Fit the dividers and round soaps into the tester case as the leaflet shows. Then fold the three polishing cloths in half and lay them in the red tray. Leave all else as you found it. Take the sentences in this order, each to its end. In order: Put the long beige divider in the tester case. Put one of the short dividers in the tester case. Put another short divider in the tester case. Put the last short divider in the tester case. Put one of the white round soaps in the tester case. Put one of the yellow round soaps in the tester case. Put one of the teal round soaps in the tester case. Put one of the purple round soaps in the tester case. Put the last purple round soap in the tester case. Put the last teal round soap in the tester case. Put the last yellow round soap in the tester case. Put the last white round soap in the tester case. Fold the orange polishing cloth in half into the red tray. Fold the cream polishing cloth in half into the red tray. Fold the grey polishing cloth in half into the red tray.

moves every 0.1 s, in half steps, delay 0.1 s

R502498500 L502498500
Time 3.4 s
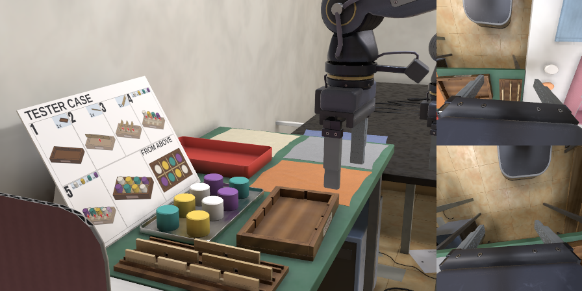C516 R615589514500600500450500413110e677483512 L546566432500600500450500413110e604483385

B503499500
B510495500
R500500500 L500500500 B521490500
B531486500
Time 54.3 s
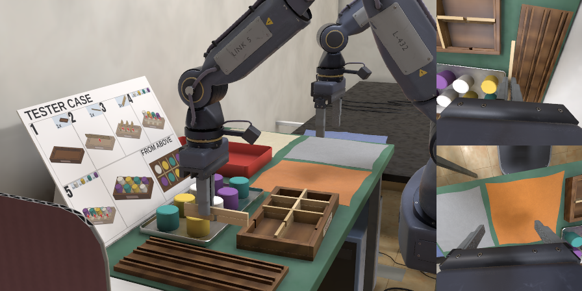C516 R570589577500600500450500413110e631482576 L496599475500600500460500408005e548490447

L575498531500498498500
L571498529500498500500
L567498526500496500500
L559498525
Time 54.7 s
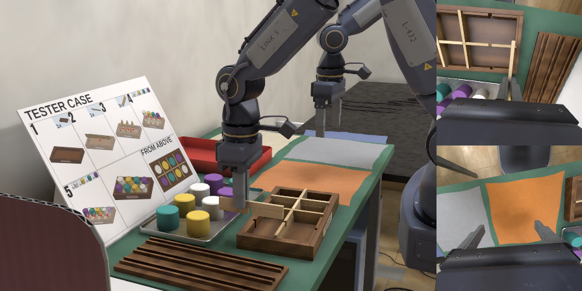C516 R570589577500600500450500413110e631482575 L512599482500600500461500408005e555485448

L556500523
L550500520
L542502517500498500500
L533510512
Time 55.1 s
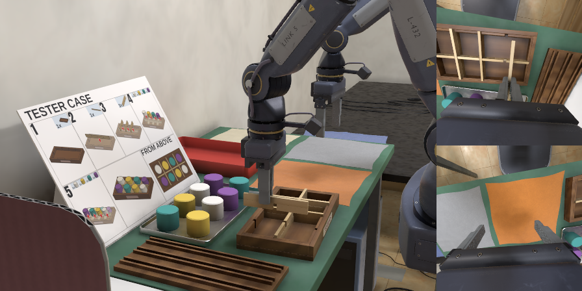C516 R570589577500600500450500413110e631482576 L523599487500600500462500407005e560483449

L521516507
L512522503500500498500
L504522500
L500518498
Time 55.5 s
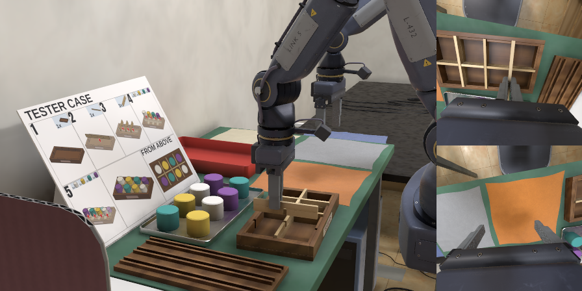C516 R570589577500600500450500413110e631482576 L527604488501600500463500407005e559483451

L502514498
hold
hold
hold
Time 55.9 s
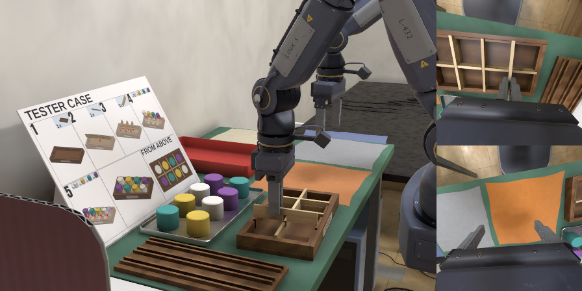C516 R570589577500600500450500413110e631482575 L527606488501600500463500407005e557484453

L500502500
L500506500500500502500
L500508500
L502506498
L502504498
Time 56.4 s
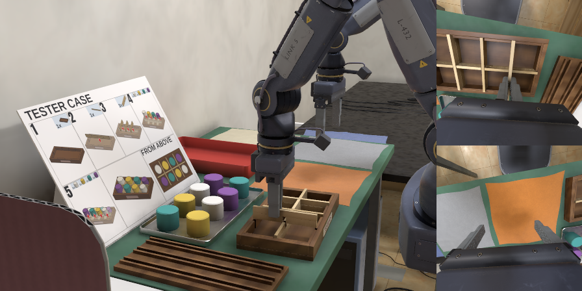C516 R570589577500600500450500413110e631482576 L527607488500600500463500407005e556485454

L502502498
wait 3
L502500500
hold
hold
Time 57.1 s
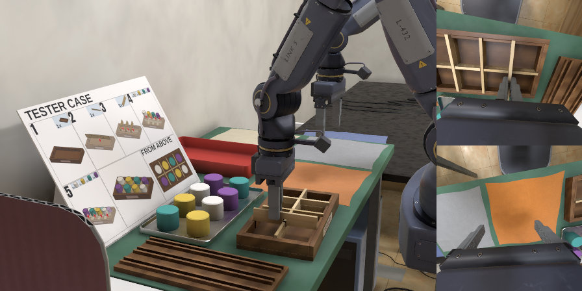C516 R570589577500600500450500413110e631482576 L527608488500600500463500407005e556485454

L500502498
L500504498
L502504498
hold
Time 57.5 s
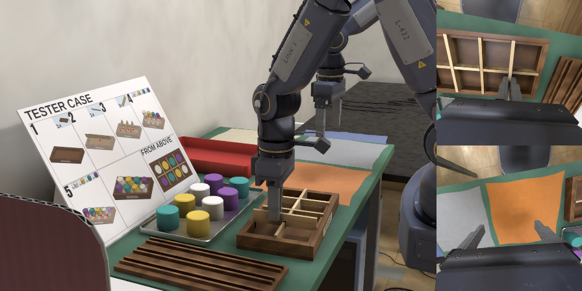C516 R570589577500600500450500413110e631482576 L527609488500600500463500407005e555485455

L502500500
hold
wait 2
L502502500
L502504498
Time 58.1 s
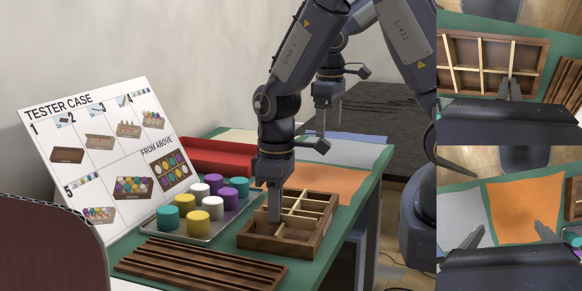C516 R570589577500600500450500413110e631482576 L527609488500600500463500407005e555485455

L502506498
L502508500
L502508500
L500508498
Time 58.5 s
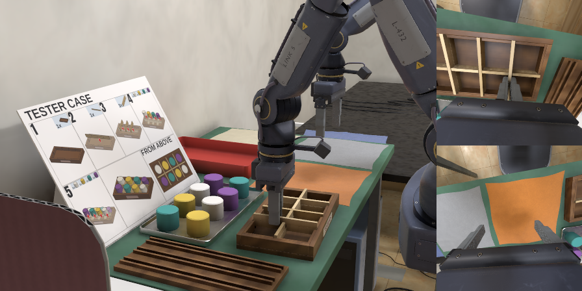C516 R570589577500600500450500413110e631482576 L527611488500600500463500407005e554486456

L502506498
L502506500
L502506500
L500504500
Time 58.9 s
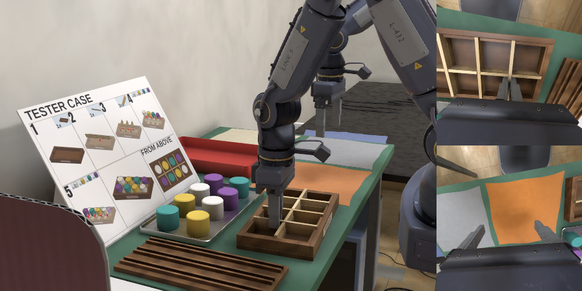C516 R570589577500600500450500413110e631482576 L527613488500600500463500407005e553487457

L500504498
L500506498
hold
hold
L502506498500500500517
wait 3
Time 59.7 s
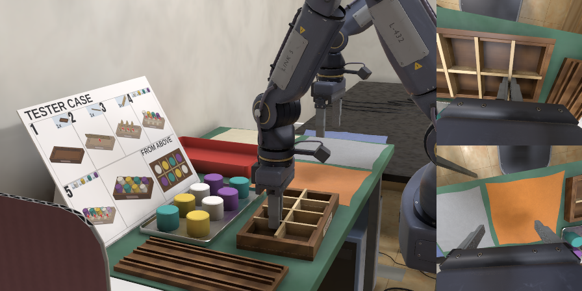C516 R570589578500600500450500413110e631482576 L527613488500600500463500407005e552487457

L500504500
hold
hold
hold
L502488498
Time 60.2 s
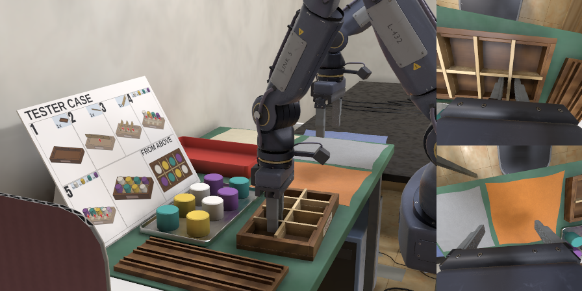C516 R570589577500600500450500413110e631482575 L527614488500600500463500407022e552488458

L502476498
L502460500
L500448500
L496442504500496500500
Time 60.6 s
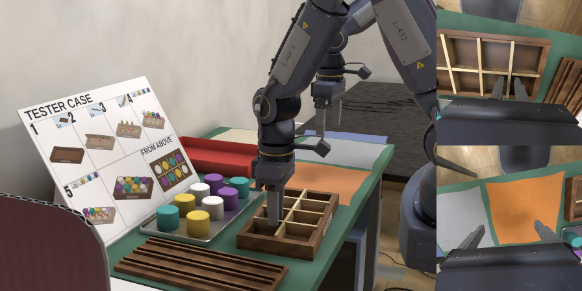C516 R570589577500600500450500413110e631482576 L527609488500600500463500407022e555485455

L489444509500490500508
L474464519500480500500
L460486530500468500515e480512520
L452498535500464500500
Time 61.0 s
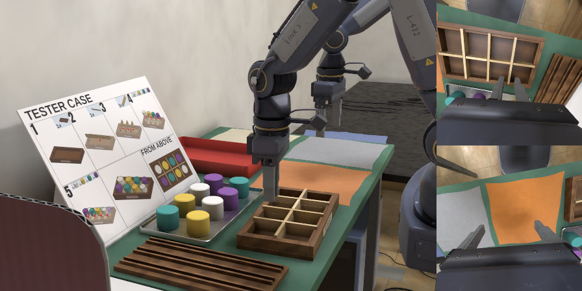C516 R570589577500600500450500413110e631482576 L524598491500600500471500404022e560482451

L452500535500464500517
L452500535500464500500
L452500535500464500507
L452498535500464500500
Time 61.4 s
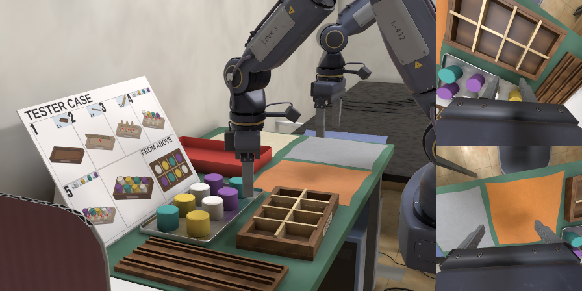C516 R570589577500600500450500413110e631483575 L513598498501600500498500400044e554486458

L454498535500464502506
L456500533500466502500
L460500530500470500503
L467506524502474500500
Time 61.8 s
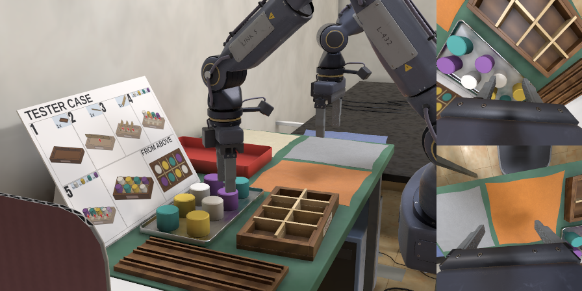C516 R570589578500600500450500413110e631482575 L502598506501600499525499403057e549491467

L474516519502478502500
L485528508500488502500
L496536504
L500538500
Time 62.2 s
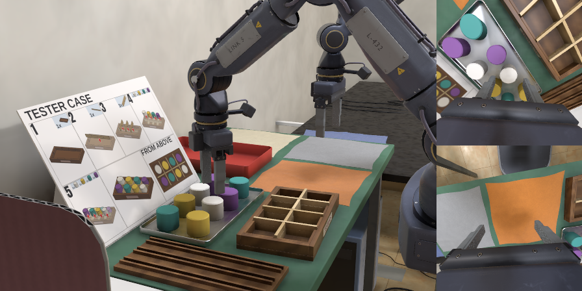C516 R570589578500600500450500413110e632482575 L496602511501600500540500408060e545495472

L502532498
L502526498
L502516500
L502508500
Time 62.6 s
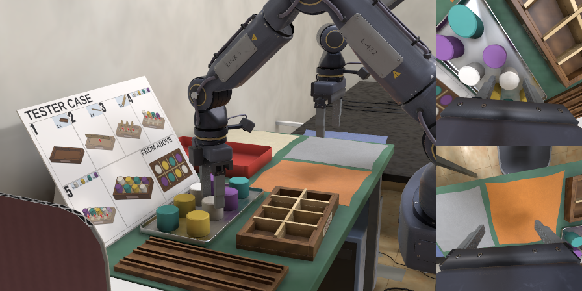C516 R570589577500600500450500413110e632482575 L496609511500600500540500408060e543499474

hold
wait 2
L502498498500500500478
hold
hold
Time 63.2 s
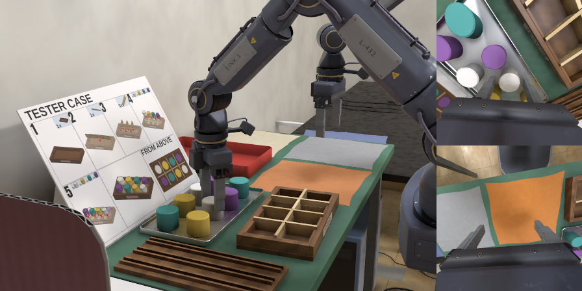C516 R570589578500600500450500413110e632482575 L496611511500600500540500408060e542499475

hold
hold
hold
L500498500500500500493
L500498500500500500504
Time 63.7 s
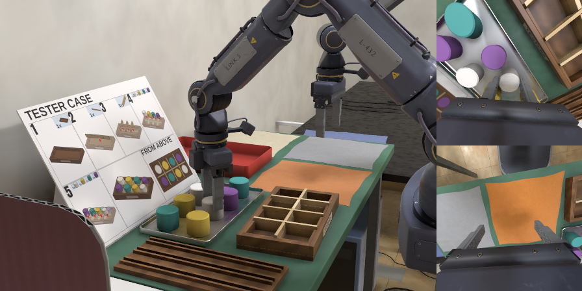C516 R570589578500600500450500413110e631482575 L496611511500600500540500408045e542499475

hold
L502498498
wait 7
L502488498
L502476498
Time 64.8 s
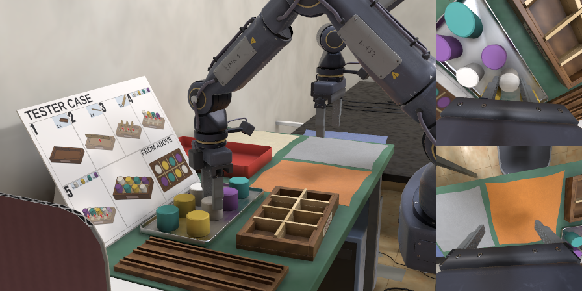C516 R570589578500600500450500413110e632482575 L496610511500600500540499408045e542499475

L502464500
L502452500
L504440496
L509438489
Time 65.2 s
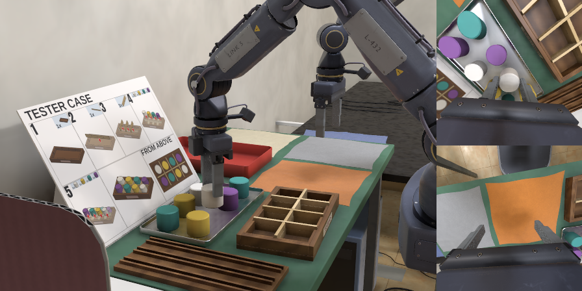C516 R570589578500600500450500413110e632482575 L496602511500600500540500408045e545496473

L523454473
L539476456
L549490445
L551496442
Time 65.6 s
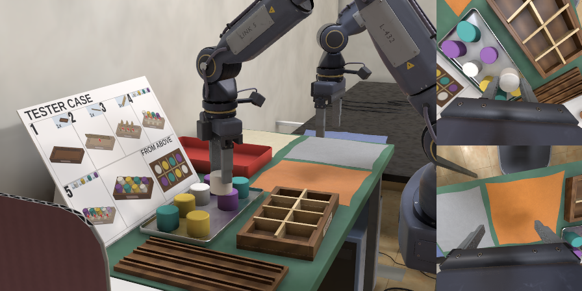C516 R570589577500600500450500413110e631482575 L502594504500600500540500408045e551489466

L551498444
L549498447
L546498451
L542498453
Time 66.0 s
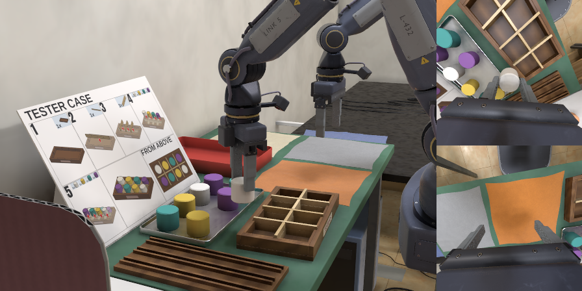C516 R570589577500600500450500413110e631483575 L513594492500600500540500408045e559483457

L537502460
L532508468
L523516475
L514524484
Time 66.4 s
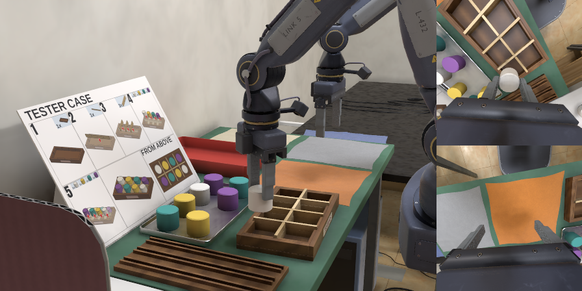C516 R570589577500600500450500413110e631483576 L520595484500600500540500408045e564481450

L507532491
L504534496
L502532500
L502528500
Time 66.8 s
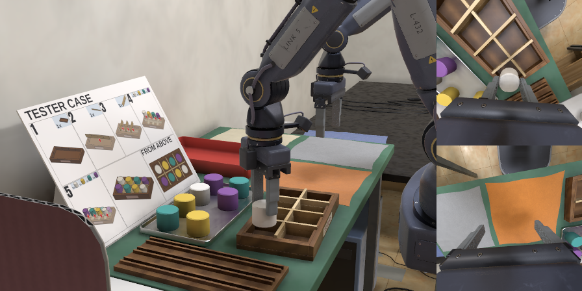C516 R569589577500600500450500413110e631483576 L521602482501600500540499408045e561482452

L502524498
L502520498
L502516500
L502512500
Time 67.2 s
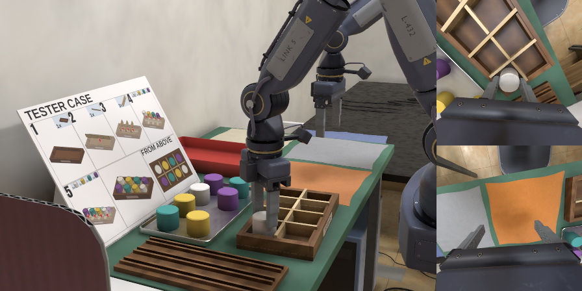C516 R570589577500600500450500413110e631483575 L521608482501600500540499408045e557484455

hold
hold
hold
L502498500500500500516
hold
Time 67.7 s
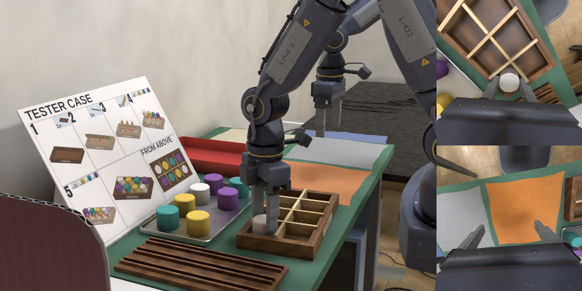C516 R570589577500600500450500413110e631483575 L521609482500600500540499408045e556485456

hold
hold
hold
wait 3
L500490498
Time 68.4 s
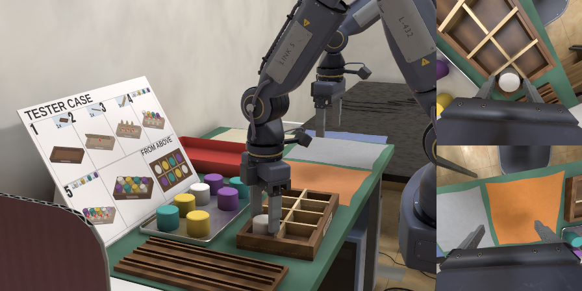C516 R570589577500600500450500413110e631483575 L521609482501600500540499408061e556485456

L500478498
L500466500
L498458502
L483460506
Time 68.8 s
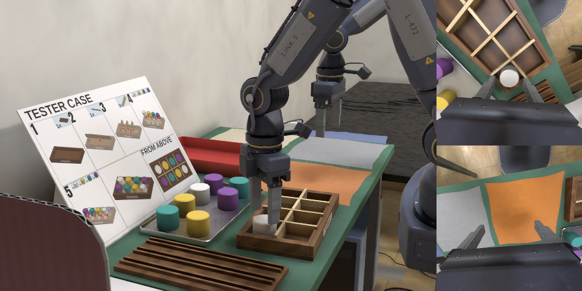C516 R570589577500600500450500413110e631483575 L521604482500600500540500408061e559483454

L467468510
L444482515
L429494520
L423500523
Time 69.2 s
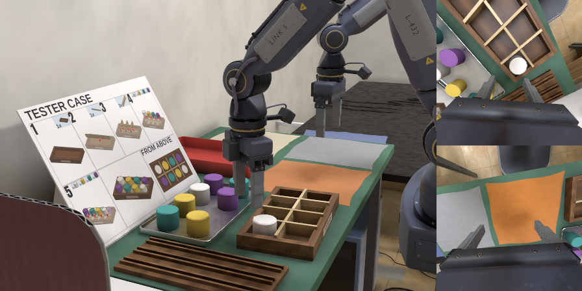C516 R570589577500600500450500413110e631483576 L511598485501600500540499408061e559483454

L425500523
L431500520
L440502517
L454512513
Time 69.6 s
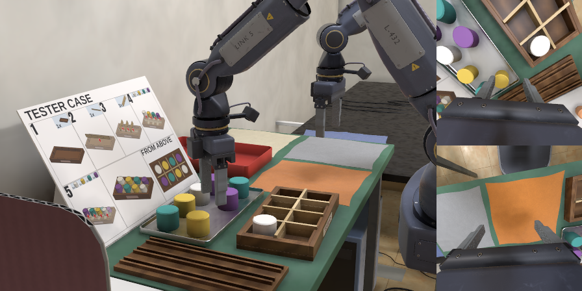C516 R570589577500600500450500413110e631482575 L495598490501600499540499408061e550489460

L471522509
L485530504
L496534502
L500534500
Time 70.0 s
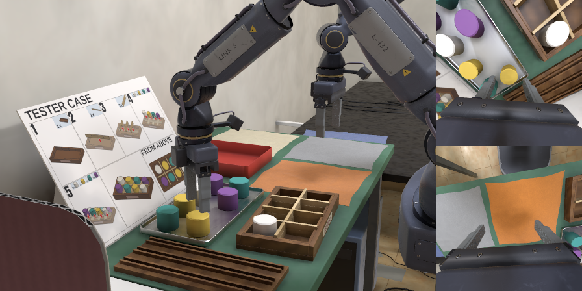C516 R570589577500600500450500413110e631482575 L489604492501600499540499408061e543495463

L500528500
L502522498
L502514498
L502508498
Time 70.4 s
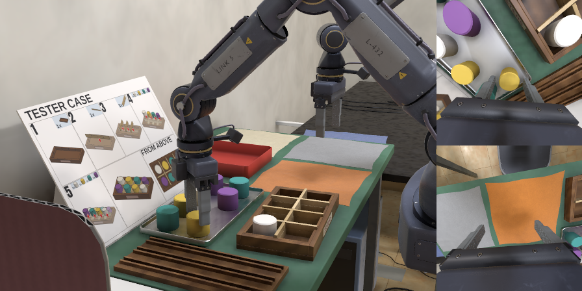C516 R570589577500600500450500413110e632482575 L489610492501600500540499408061e541498465

L502502500
hold
hold
L502498498500500500478
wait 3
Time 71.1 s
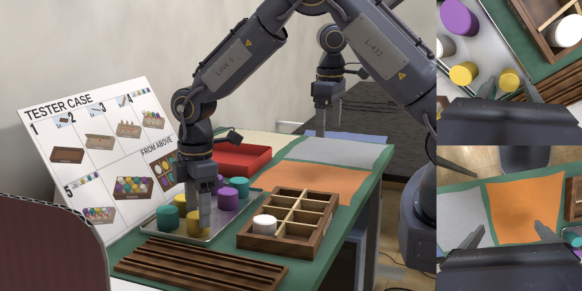C516 R570589577500600500450500413110e631482575 L489611492501600500540499408061e540498465

hold
hold
hold
hold
L500488500500500500493e501498490
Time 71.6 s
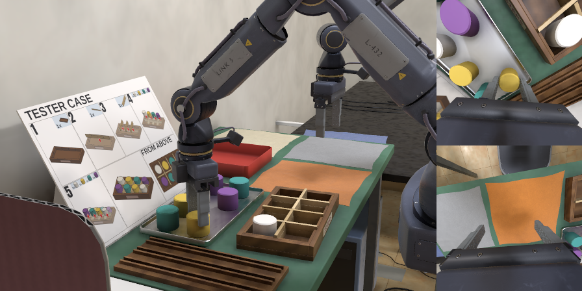C516 R570589577500600500450500413110e631482575 L489611492501600500540499408045e540498465

L500476500500500500504
L502462498
L504450500
L506442501
